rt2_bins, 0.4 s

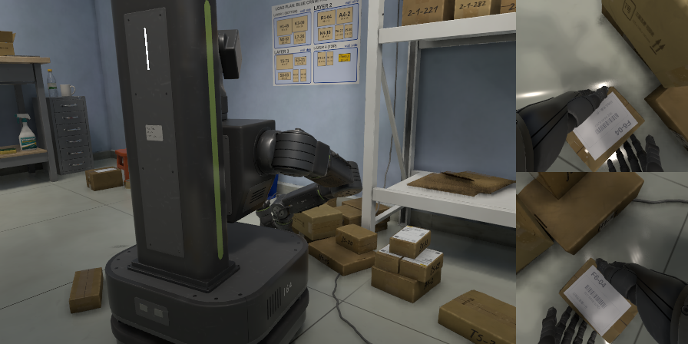R 507 42 67, 50 62 -61, -17 -62 -77, 19, tips 53 77 71, 26 105 94, 5 112 100, -18 106 95, -38 90 83. L 519 60 68, -27 -75 -61, -44 -46 77, 20, tips 53 -77 71, 27 -106 94, 5 -114 99, -17 -107 95, -37 -88 84. Base. Camera -746 -585 673, 84 49 -22, 50 -87 -3

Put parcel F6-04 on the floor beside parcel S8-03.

0 128 128 128 128 128 128 182 133 124 129 129 132 125 128 135 124 128 133 125 128 130 126 128 128 128 128 128 128 185 132 131 129 128 125 127 128 123 125 127 123 125 126 123 125 128 128 128
